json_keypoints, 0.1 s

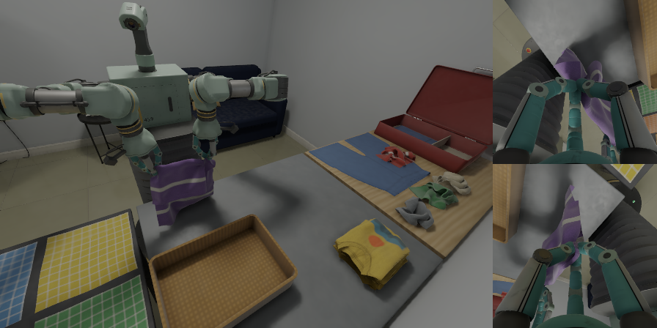R 387 -92 1050, -1 18 -98, -100 0 1, 2, tips 0 -6 148, 7 7 149, -8 7 148. L 386 96 1050, 0 0 -100, 100 1 0, 0, tips 0 10 143, 4 -2 141, -7 -3 143. Base. Camera 959 -130 1492, -65 45 -61, 52 85 8
{"right": {"points": [388.0, -113.2, 1168.1, 398.0, -91.9, 1049.9, 376.4, -92.0, 1050.1], "thumb": [0.0, -6.0, 147.7], "index": [6.5, 7.1, 148.5], "middle": [-8.3, 6.8, 148.0]}, "left": {"points": [385.9, 96.2, 1170.2, 395.6, 96.1, 1050.2, 375.6, 95.9, 1050.3], "thumb": [0.0, 9.6, 142.7], "index": [4.5, -1.9, 141.0], "middle": [-6.6, -3.5, 142.5]}, "base": [0.0, 0.0, 0.000]}

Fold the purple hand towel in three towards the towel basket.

{"right": {"points": [418.3, -113.3, 1150.0, 451.6, -92.0, 1031.7, 384.1, -92.2, 1031.9], "thumb": [0.0, 26.7, 123.3], "index": [-31.4, -17.8, 109.8], "middle": [28.1, -15.9, 111.6]}, "left": {"points": [416.1, 96.2, 1152.1, 437.0, 96.1, 1032.1, 395.6, 95.7, 1032.0], "thumb": [0.0, -10.7, 129.0], "index": [-18.8, 11.0, 120.7], "middle": [19.4, 11.3, 119.6]}, "base": [0.1, 0.2, 0.000]}
